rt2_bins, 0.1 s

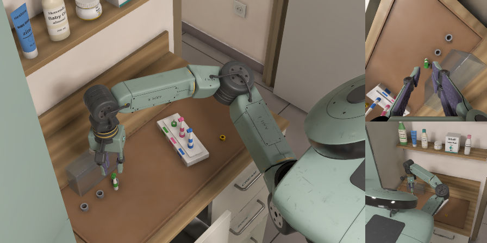R 686 188 117, 0 -1 -100, 83 55 -1, 28. Base. Camera -41 720 1260, 45 -51 -74, -75 -66 0

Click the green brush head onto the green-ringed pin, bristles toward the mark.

0 128 128 127 128 128 128 196 128 128 128
